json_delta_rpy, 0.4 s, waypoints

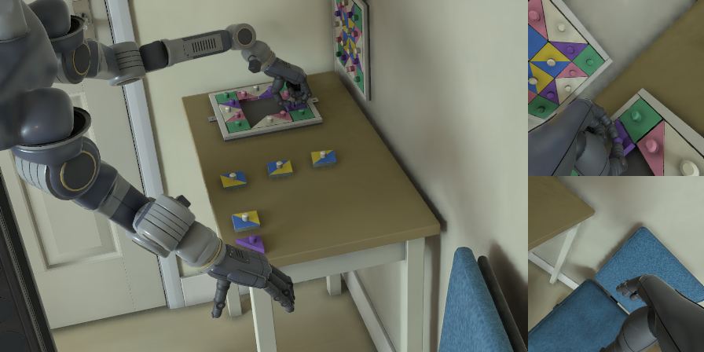R 342 -319 92, 0 0 -100, 100 0 0, 96, tips 15 -12 123, 21 106 124, 4 106 125, -13 107 122, -28 104 102. L 611 484 15, 4 0 -100, -99 15 -4, 0, tips 18 -34 107, 19 -55 108, 7 -43 73, -10 -40 65, -21 -39 58. Base. Camera 226 -1346 1001, 13 83 -54, 97 -21 -9

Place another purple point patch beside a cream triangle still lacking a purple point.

{"right": {"position": {"x": 0.2, "y": 0.1, "z": -0.1}}, "left": {"position": {"x": 0.4, "y": 0.2, "z": -2.3}, "rotation": {"roll": -0.1, "pitch": -0.3, "yaw": -0.5}, "grip": 0.06, "thumb": {"thumb_x": -0.1, "thumb_y": 4.2, "thumb_z": 1.9}, "index": {"index_x": 0.0, "index_y": -4.3, "index_z": 0.0}, "middle": {"middle_x": -0.1, "middle_y": -0.2, "middle_z": -0.5}, "ring": {"ring_x": -0.1, "ring_y": 0.1, "ring_z": 0.1}, "little": {"little_x": 0.0, "little_y": 0.0, "little_z": -0.4}}, "base": {"forward": 0.2, "left": -0.2, "turn_left": 0.0}}
